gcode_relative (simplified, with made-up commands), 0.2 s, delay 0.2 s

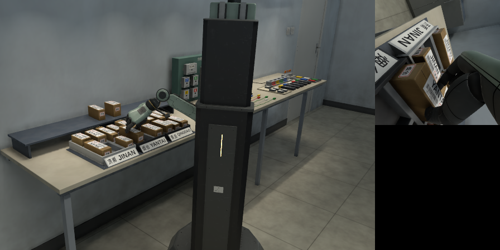R 30 511 17, 31 52 -80, -87 49 -1, 25, tips 19 25 149, 20 85 150, 8 54 76, -13 52 67. Base. Camera -1602 -93 666, 93 17 -34, 19 -98 3

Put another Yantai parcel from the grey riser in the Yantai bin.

G91 G1 X-0.1 Y0.6 Z-4.2 A-0.1 B0.2 C0.0 S9.9
